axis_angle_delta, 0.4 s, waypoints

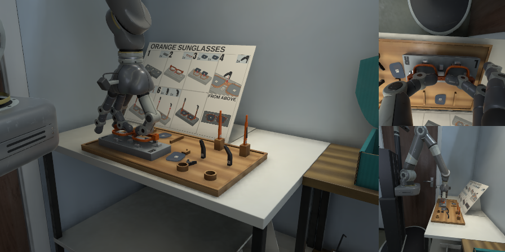R 421 -87 54, 0 0 -100, 30 95 0, 15, tips 0 -22 158, 30 103 173, 0 17 160, -30 103 173. Camera -272 -459 305, 91 29 -29, 31 -95 1

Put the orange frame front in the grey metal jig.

position: 0.1 -0.2 -1.1; rotation: -0.03 1.00 0.06 0.7; gripper: 0.1; thumb: 0.0 0.2 -0.2; index: 0.0 0.0 0.0; middle: 0.0 -0.4 -0.2; ring: 0.0 0.0 0.0
